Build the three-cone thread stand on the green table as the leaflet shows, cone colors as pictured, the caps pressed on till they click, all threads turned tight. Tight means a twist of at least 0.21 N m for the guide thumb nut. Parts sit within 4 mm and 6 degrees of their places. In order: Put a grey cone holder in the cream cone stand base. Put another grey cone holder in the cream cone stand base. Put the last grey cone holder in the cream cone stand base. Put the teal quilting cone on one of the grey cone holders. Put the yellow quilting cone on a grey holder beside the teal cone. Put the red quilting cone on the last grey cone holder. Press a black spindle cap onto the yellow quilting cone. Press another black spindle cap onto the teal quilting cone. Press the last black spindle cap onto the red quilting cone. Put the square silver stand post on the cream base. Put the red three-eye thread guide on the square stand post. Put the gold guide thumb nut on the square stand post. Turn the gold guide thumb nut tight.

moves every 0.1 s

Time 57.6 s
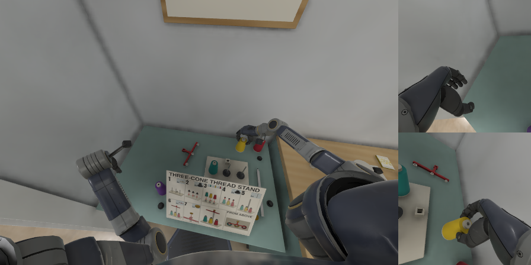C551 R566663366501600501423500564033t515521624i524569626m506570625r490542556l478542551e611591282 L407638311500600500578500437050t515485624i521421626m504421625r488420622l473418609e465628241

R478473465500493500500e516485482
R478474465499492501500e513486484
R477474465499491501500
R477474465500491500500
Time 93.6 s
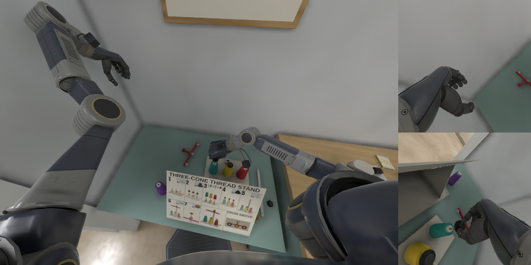C551 R522654332497598520401500486008t516529624i516559626m507544566r490542559l479541553e610594281 L415573382503600495462497408050t515485624i521421626m504421625r488420622l473418609e439557306

R501519499506495500500e497509494
R500511499503498500500
hold
hold
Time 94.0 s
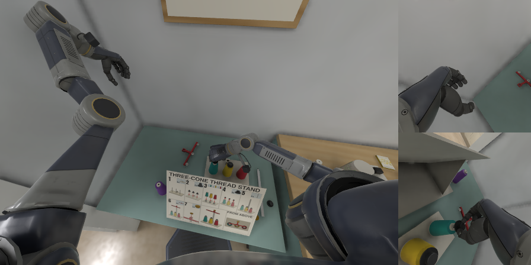C551 R522659332496597526402501482008t516529624i516559626m507544566r490542559l479541553e609597279 L415573382503600495462497408050t515485624i521421626m504421625r488420622l473418609e439556306

hold
hold
hold
R499499499
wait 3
R500501499497500499500
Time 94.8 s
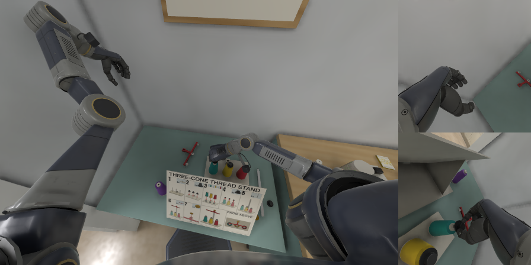C551 R522659332496597525402501482008t516529624i516559626m507544566r490542559l479541553e609597280 L415573382503600495462497408050t515485624i521421626m504421625r488420622l473418609e439556306

R500503499494500499500
R500504499
R499505499498500499500
R500506499
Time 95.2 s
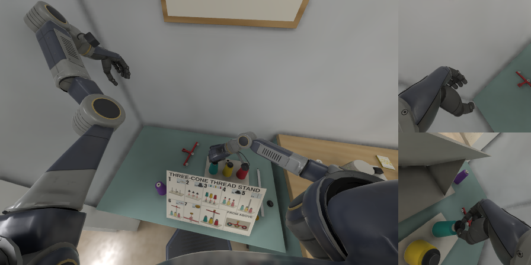C551 R522662332498598519402501482008t516529624i516559626m507544566r490542559l479541553e608597282 L415573382503600495462497408050t515485624i521421626m504421625r488420622l473418609e439556306

R500506499500500500500
R500506499
R500506499
R500506499
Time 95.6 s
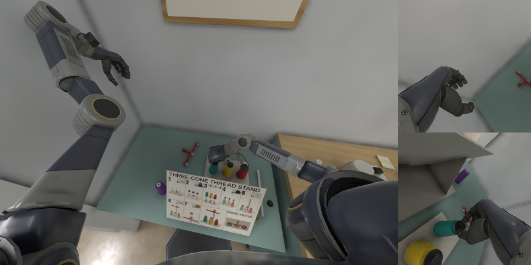C551 R522664332497598520402501482008t516529624i516559626m507544566r490542559l479541553e607598282 L415573382503600495462497408050t515485624i521421626m504421625r488420622l473418609e439556307

R500508499t500507498i501494498
Rt500508498i501492498r500500499
Rt501508498i501493498m500500499
R501503499
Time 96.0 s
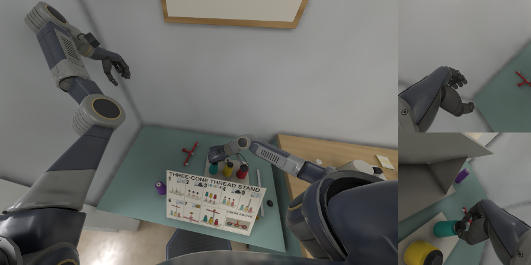C551 R522664333497598520402501482008t515529624i516559625m507544566r490542558l479541553e607599282 L415573382503600495462497408050t515485624i521421626m504421625r488420622l473418609e439556307

R501499499m499500500
R500496499r500500501
R500494499t501509498
Ri501492498r500501499
